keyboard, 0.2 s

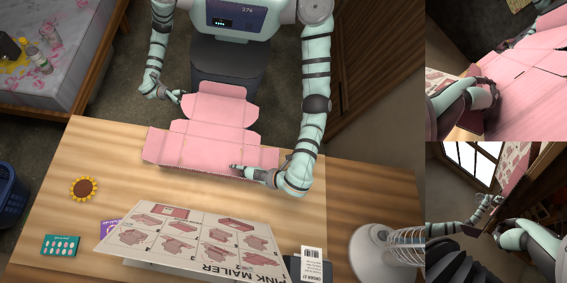R -40 881 591, 94 -21 28, 29 -1 -96, 0, tips 28 66 79, 24 92 102, 4 34 54. L 156 847 240, -16 96 23, 97 19 -12, 0, tips 27 -66 79, 25 -95 100, 4 -33 53. Base. Camera 1600, 4 92 39, 100 -5 0

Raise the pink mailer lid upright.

R> d27 r4 s4
